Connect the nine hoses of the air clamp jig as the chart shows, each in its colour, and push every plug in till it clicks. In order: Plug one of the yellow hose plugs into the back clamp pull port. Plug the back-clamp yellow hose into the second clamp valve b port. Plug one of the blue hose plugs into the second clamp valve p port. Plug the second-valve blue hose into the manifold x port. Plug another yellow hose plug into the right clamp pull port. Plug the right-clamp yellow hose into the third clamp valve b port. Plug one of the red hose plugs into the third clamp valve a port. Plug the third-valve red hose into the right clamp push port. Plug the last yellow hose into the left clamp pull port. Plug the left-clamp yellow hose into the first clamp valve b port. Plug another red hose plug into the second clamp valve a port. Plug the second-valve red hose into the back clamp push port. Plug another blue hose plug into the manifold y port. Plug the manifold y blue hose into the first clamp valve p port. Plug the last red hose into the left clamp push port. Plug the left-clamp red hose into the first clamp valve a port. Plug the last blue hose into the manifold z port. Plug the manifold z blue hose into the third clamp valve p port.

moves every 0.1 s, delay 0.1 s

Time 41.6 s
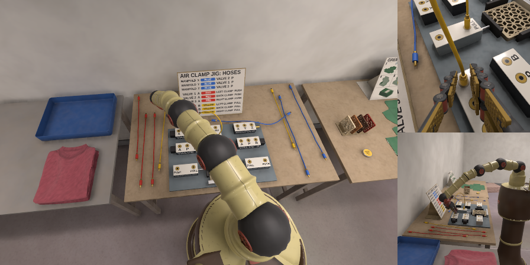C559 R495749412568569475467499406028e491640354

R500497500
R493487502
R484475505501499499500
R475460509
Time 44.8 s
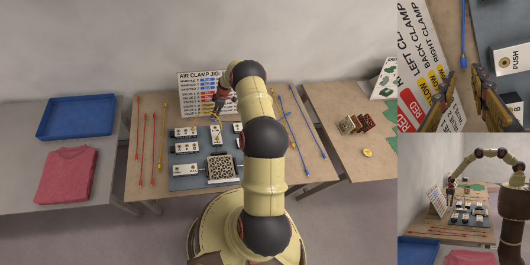C559 R531748436486599502490500401028e542603362

R500499499
hold
hold
hold
R500498499
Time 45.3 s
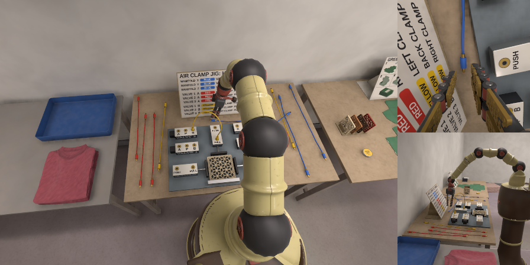C559 R531748436486599502490500401028e542602362

hold
R500499500
hold
R500498499
R500500498
R503511498
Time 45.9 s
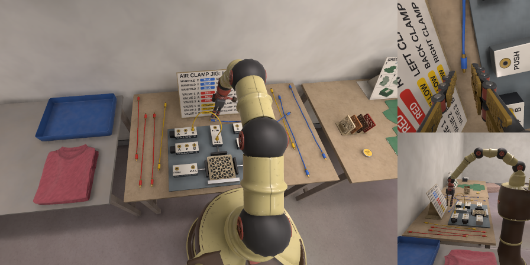C559 R531748436486599502490500401028e543603362

R505524497
R506532498
R504531499
R502524498
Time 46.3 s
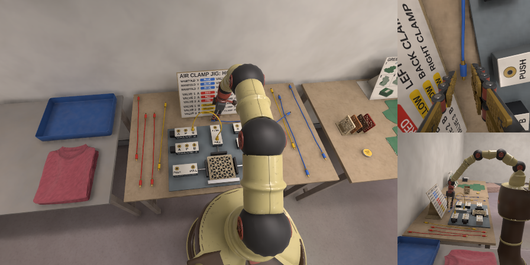C559 R533760436486599501490500401028e544613365

R501516498
R500506499
hold
hold
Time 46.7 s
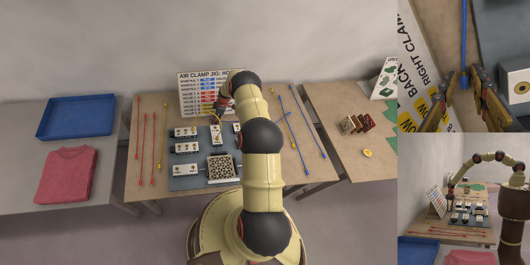C559 R533765436486599502490500401028e544617365

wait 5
R499499499
hold
hold
R500499499500500500472
hold
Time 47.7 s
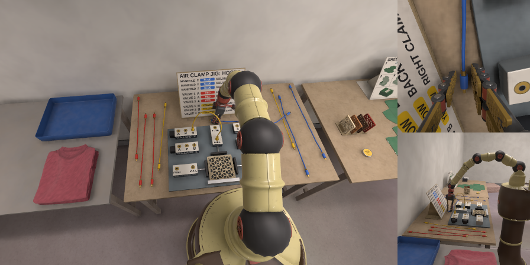C559 R533765436486599501490500401028e544617365

hold
hold
R500499499
hold
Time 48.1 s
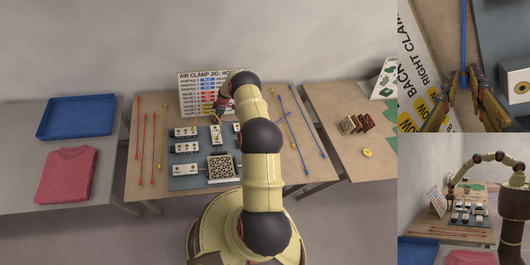C559 R533765436486599501490500401015e544617365

hold
hold
R500491499
R501477498
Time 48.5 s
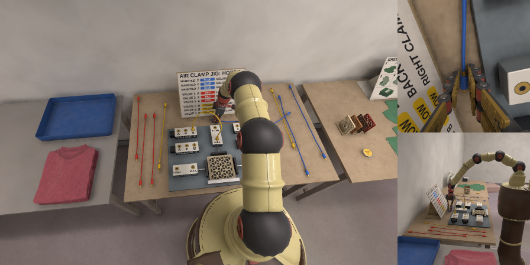C559 R533765436486599501490500401015e544616365

R506457498500499500500
R513441498500497500500
R518433497500492500500
R520433495499486500500
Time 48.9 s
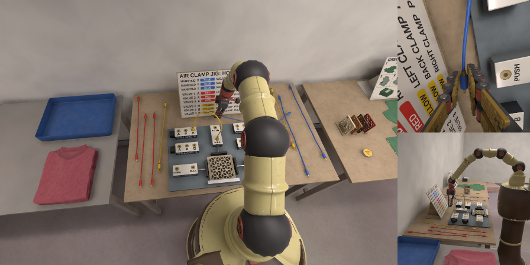C559 R538744435486599502495502400015e547598360

R519440496499483498500
R517448496499482495500
R508454496500482492500
R497454496501482489500
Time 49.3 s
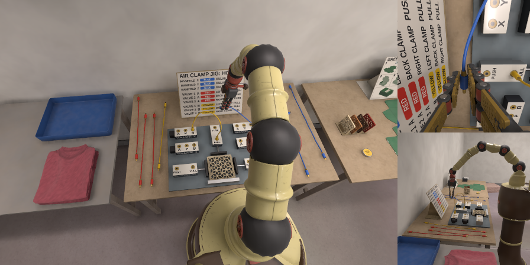C559 R544720434493600500522501403015e547583354

R483453495503481486500
R470453496506479483500
R458458495508477481500
R450465494510477481500
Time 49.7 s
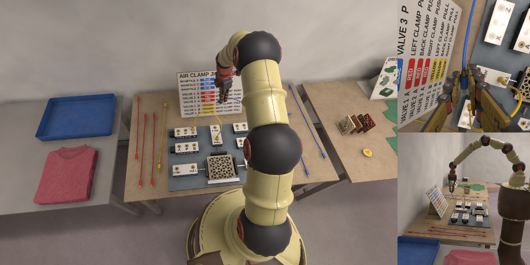C559 R534704433513599508547501412015e535569345

R446477492511477483500
R445489490511479486500
R447504487512480487500
R451517484513480488500e461511488
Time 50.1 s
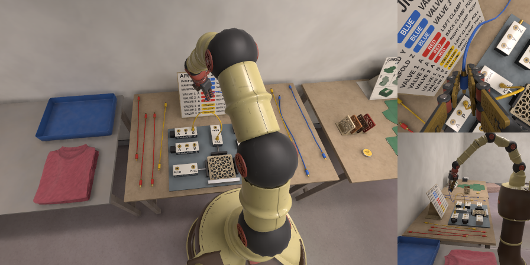C559 R510700429530590533574500433015e519564336

R457530482514479489500
R464538482515479491500
R470544482515480492500
R474550482514483494500
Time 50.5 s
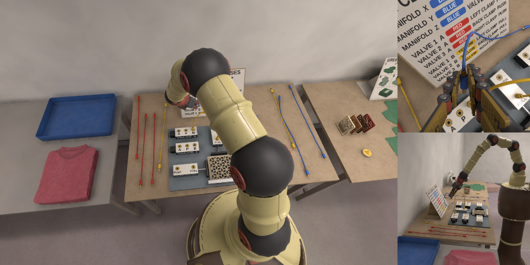C559 R495717423529576558590499457015e507575331

R477555483513486496500
R481554484509491498500
R486545487505495499500
R493532492
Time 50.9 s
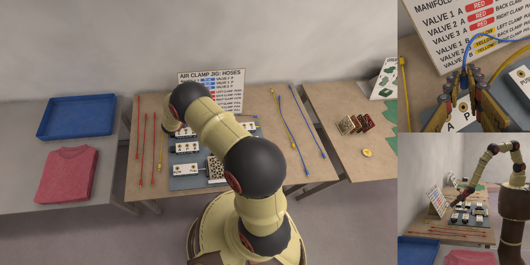C559 R487736418525568569594500466015e499596329

R499522494
R502510497
hold
hold
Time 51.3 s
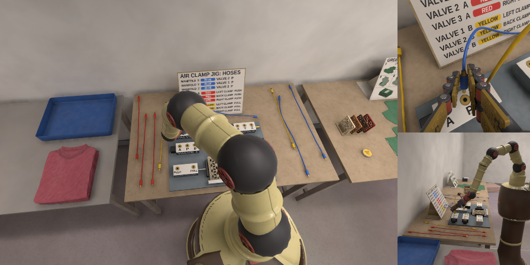C559 R486742416524568569594500467015e497601329

hold
hold
hold
R503498500
hold
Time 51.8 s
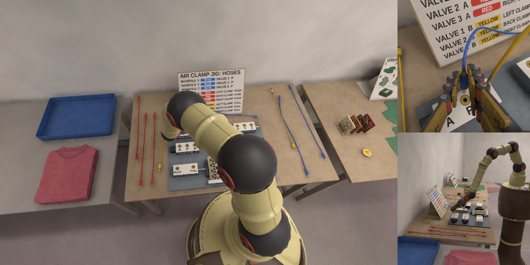C559 R487742417524568569594500467015e498601329

hold
R502498499
hold
hold
R500504497
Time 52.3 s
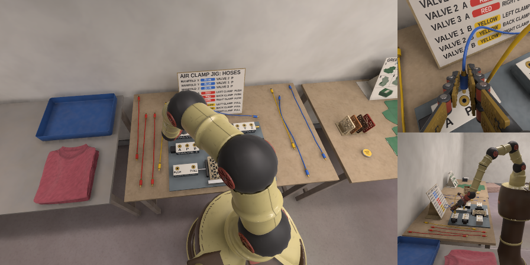C559 R487742417524568569594500467015e498601329

R499511493
R499515492
R500514495
R501508497
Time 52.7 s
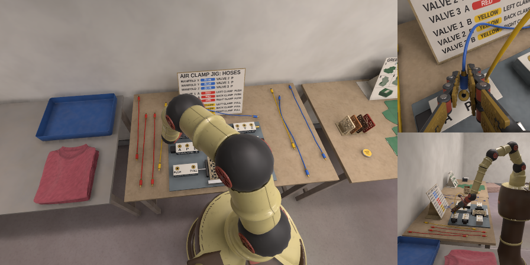C559 R486747415524568569594500467015e496606330

R501504497
hold
hold
R502500498
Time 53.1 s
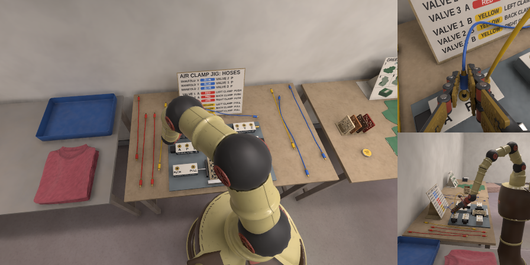C559 R486748415524568569594500467015e495606330

R502497500
R502493500
R502495497
R502500496
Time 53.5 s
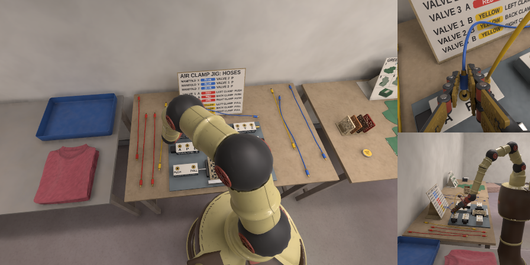C559 R486747415524568569594500467015e496605329

R501503498
R500503499
hold
hold
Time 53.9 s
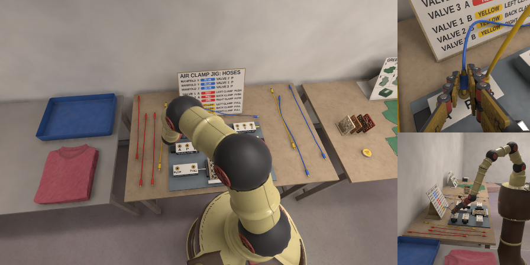C559 R486749414524568569594500467015e496606330

R502498499
hold
hold
R502501498
R501503496
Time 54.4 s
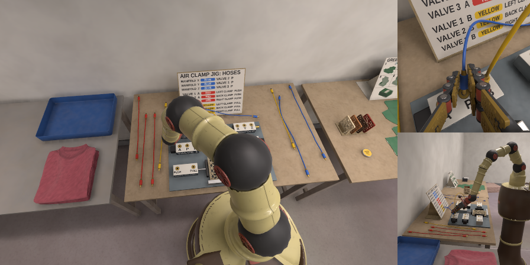C559 R486749414524568569594500467015e496606330

R500501492
R500499487
R499499484
R498501484
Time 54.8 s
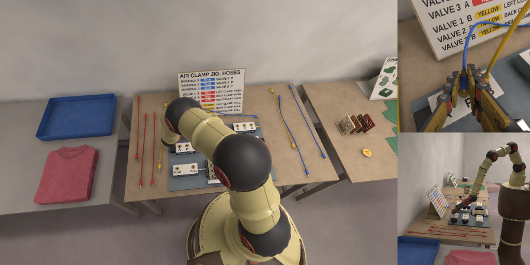C559 R485748412524567570594501467015e495606327

R500505487
R502508491
R503509496
R504510497
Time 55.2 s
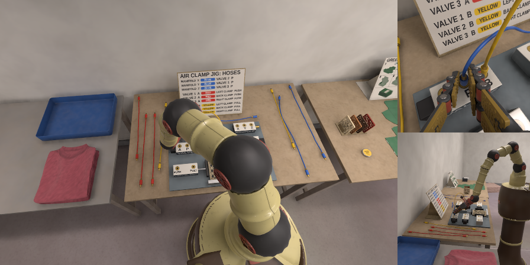C559 R484749410524567570594501467015e494606328

R505511498
R505510499
hold
hold
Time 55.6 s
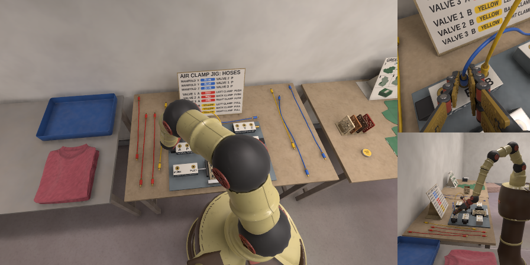C559 R484750411524567570594501467015e494608329

R503502499
R502498500
R501497501
hold
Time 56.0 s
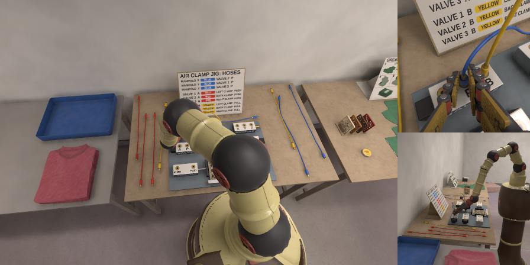C559 R484750410524569569594500467015e494606328

R502497500
hold
hold
R501496501
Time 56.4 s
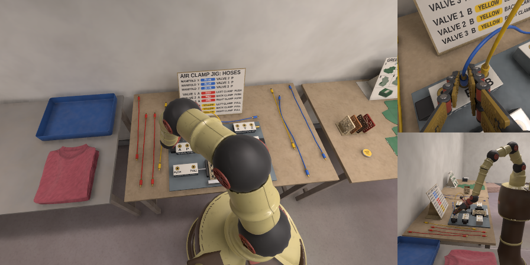C559 R485750410524569569594500467015e494606328

R501495501
hold
hold
hold
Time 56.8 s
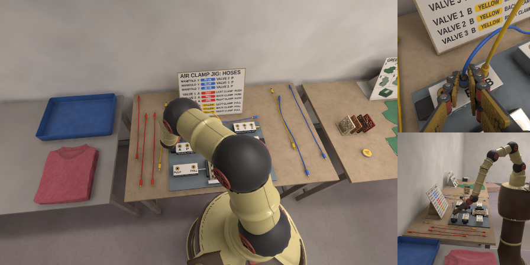C559 R485750409524569568594500467015e495606327

R501494501
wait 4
R501498499500500500500
hold
hold
hold
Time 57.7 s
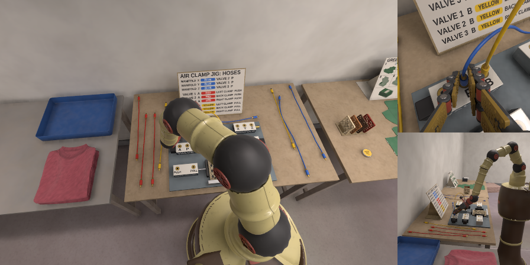C559 R484750410524569568594500467015e494606328

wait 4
R501498499500500500515
R501498499500500500513
hold
hold
hold
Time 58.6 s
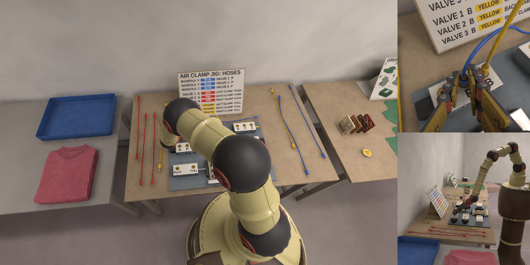C559 R484750410524569568594500467024e494606328

hold
R501496498
R498485491501500500500
R495471483
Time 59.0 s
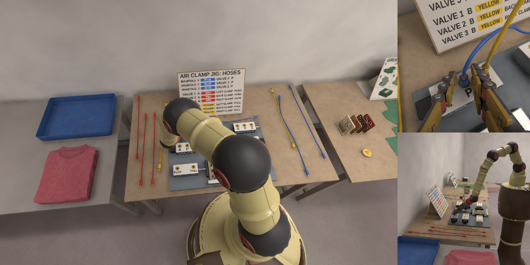C559 R484749409524569568594500467028e494604327

R493457476501500500500
R495449477500502500500
R499443489499507500500
R504441504497514501500
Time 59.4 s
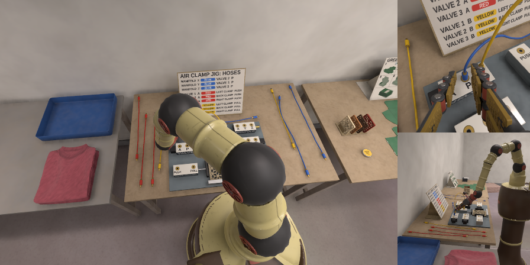C559 R481728401526568568593501464028e494587319

R509442515495523502500
R514447517493529503500
R518457516493533504500
R524467514494534505500
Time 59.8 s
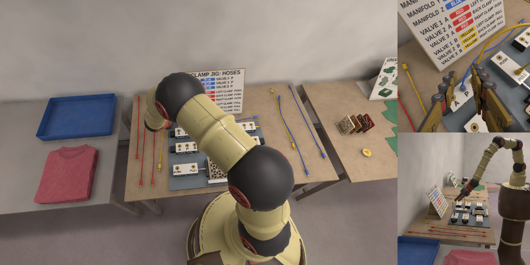C559 R485709406542574553578501437028e496573322

R529476513494534506500
R533481513495534506500
R535487513496535507500
R535492513497534507500
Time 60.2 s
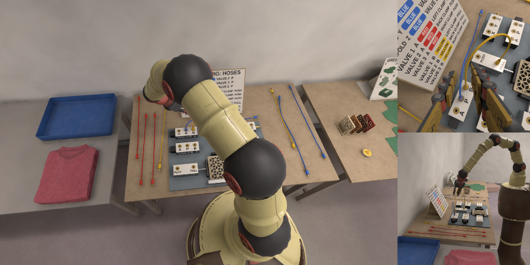C559 R498700413554582520534501406028e502572332

R535495513498534507500
R535497512499534507500
R536498512501533508500
R536499512501533508500
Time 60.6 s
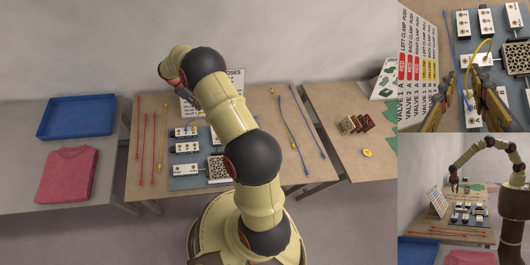C559 R512699418547588493486500401028e512577342

R536500511502533508500
R536503511503533507500
R535504512504533506500
R534504512505533506500
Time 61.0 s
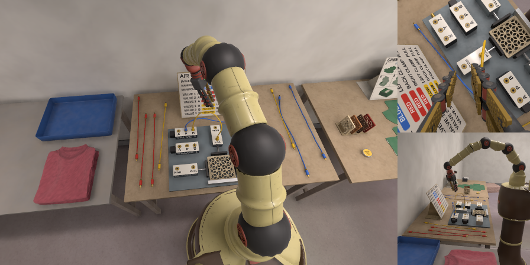C559 R524700422533592479446500416028e525581350

R535504511505533506500
R535504511506533505500
R535506510507533504500
R534507511508532503500
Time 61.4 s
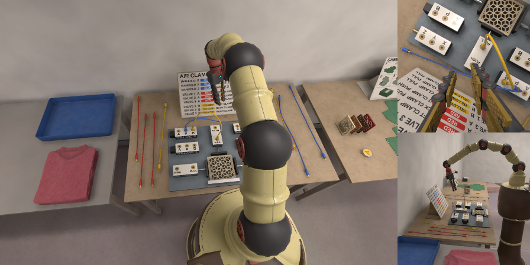C559 R538703427514596475413500450028e538583353

R534507511508532502500
R533508511508533502500
R533510510508533501500
R533511509508533499500
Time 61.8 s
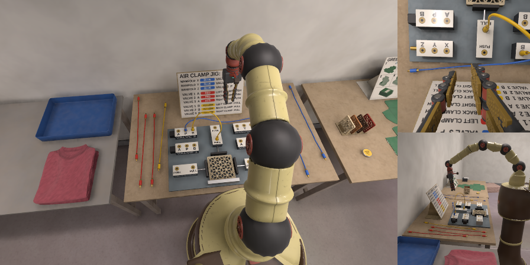C559 R554707433499599484400499502028e550584353

R532512508508533498500
R532512508508533498500
R532514507508532497500
R532516506507532496500
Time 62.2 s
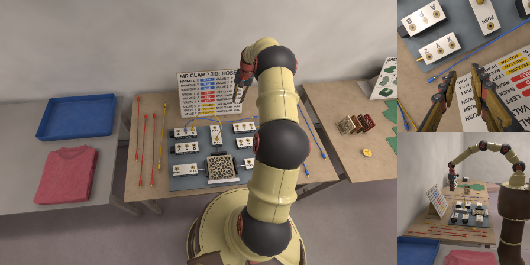C559 R568713437497600496412499548028e558585353

R530518505506533495500
R531520505506533494500
R533524505505533493500
R537529504504532493500
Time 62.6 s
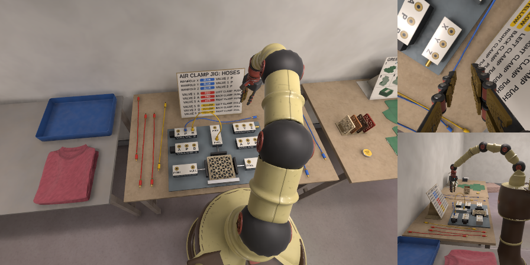C559 R581723440504600503444500583028e563591354

R541537504504528493500
R542541504503521494500
R535541503502513496500
R524536502
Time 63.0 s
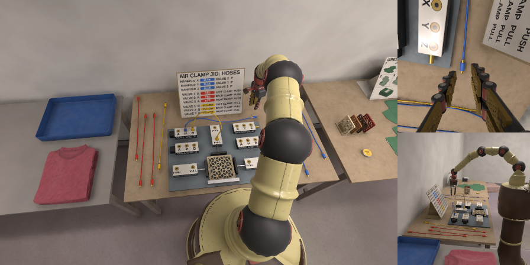C559 R598739442512599503474500597028e569606358

R512528500
R504519499
R499508499
R499502498500500499500
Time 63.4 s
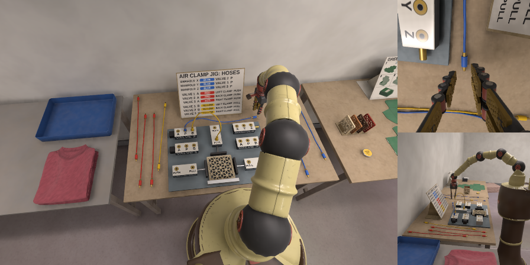C559 R601749442512599504475500597028e571614359

R499498499
hold
hold
hold
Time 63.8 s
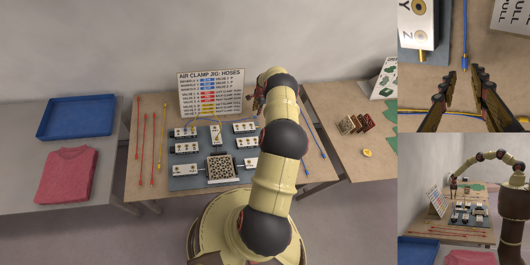C559 R601749442513599503475500597028e571614360

R498497498
hold
R498497498
hold
hold
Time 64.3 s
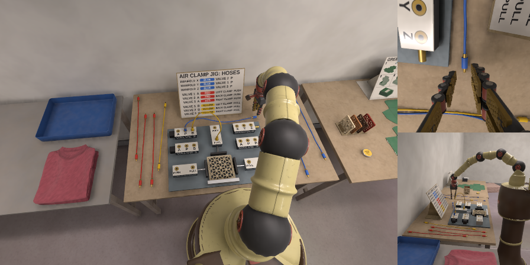C559 R601749442513599504475500597028e571614360

hold
R496510499500502500500
R493523499500503500500
R492533498500503500500
R494531499501503500500
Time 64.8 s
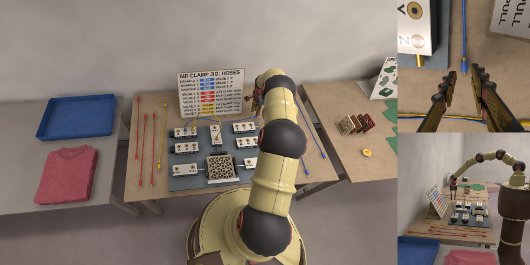C559 R599756442513599503478500597028e570621361

R497524498
R499516498
hold
R499501498
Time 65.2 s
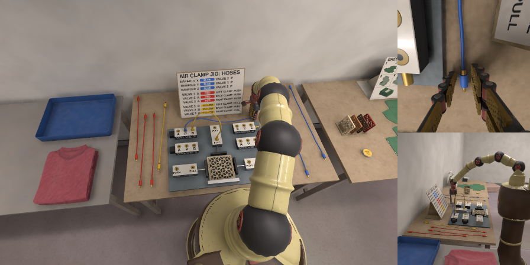C559 R598765442513599503480500598028e570628362

hold
hold
R499499498500500500472
hold
hold
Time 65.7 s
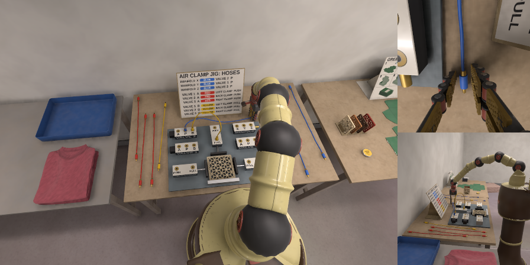C559 R598765442513599503480499598028e570628362

hold
hold
hold
hold
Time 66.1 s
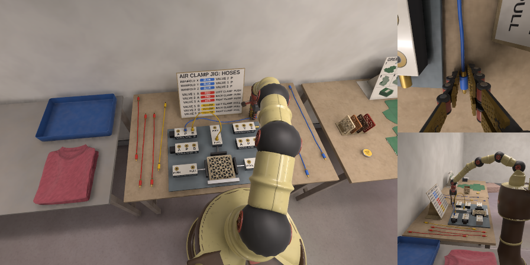C559 R598766442513599503480499598015e570628362

hold
R500496499
R500485499
R499469499
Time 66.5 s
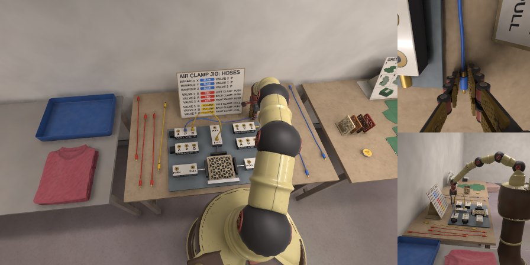C559 R598765442513599503480500598015e570627362

R496451498499500504500
R493440495498500509500e505468494
R489437493496500515500
R483442490495500520500
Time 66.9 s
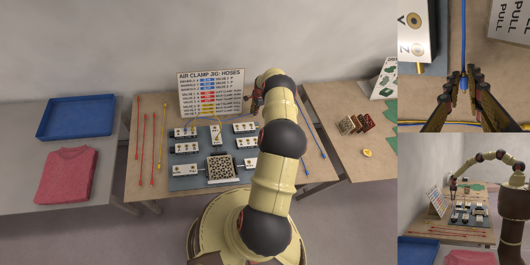C559 R596743441502600502479499598015e572610358

R474449486494501524500
R468455482494501525500
R467467476495500523500
R469479472496500520500
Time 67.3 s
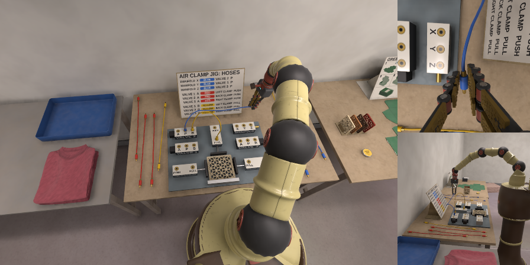C559 R585726435475597496481499598015e576599354

R465489468495500521500
R460494467495500522500
R459498472495500521500
R462502479496501519500
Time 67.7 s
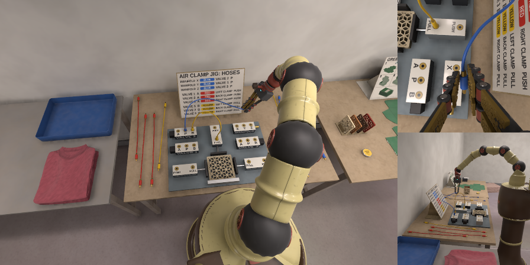C559 R571723423449585490481499598015e578598352

R470513484496501517500
R479526488497500515500
R489535493498500511500
R496537496499500507500
